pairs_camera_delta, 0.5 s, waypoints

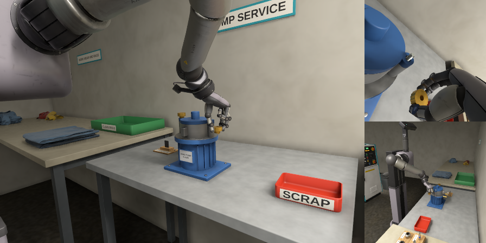R 107 19 655, 5 99 15, 88 -11 46, 22, tips 13 22 104, 21 56 105, 6 56 105, -8 37 46. Base. Camera 292, -5 -99 -15

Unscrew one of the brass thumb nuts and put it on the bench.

position x=-31 y=+124 z=-49 rotation rx=+1.3 ry=+16.2 rz=+2.4 grip=-14 thumb thumb_x=+2 thumb_y=+24 thumb_z=-8 index index_x=-3 index_y=-12 index_z=-4 middle middle_x=-1 middle_y=-12 middle_z=-5 ring ring_x=+0 ring_y=+0 ring_z=+0 | base forward=+0 left=+0 turn_left=+0.0
